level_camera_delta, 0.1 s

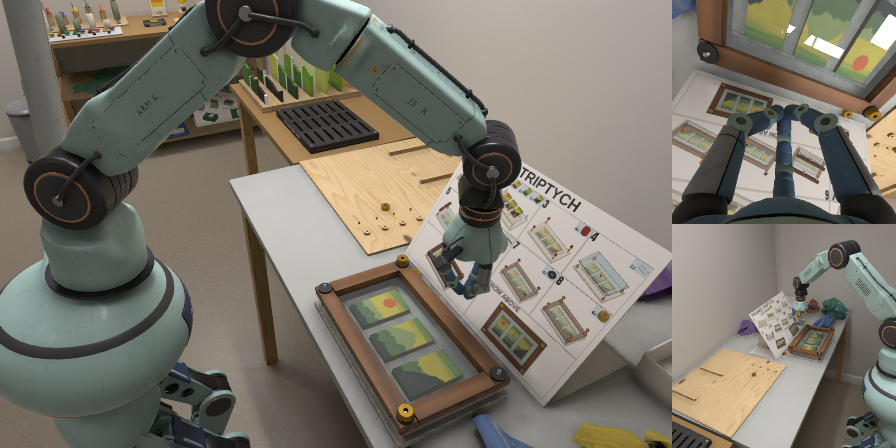R 213 545 564, 4 100 3, -26 -2 97, 0, tips 0 -8 147, 7 4 147, -7 4 148. Base. Camera 1478, 0 59 81, 100 1 0

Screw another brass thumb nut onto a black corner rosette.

R499501505500499500501t500495500i503501499m497501499 B500500500
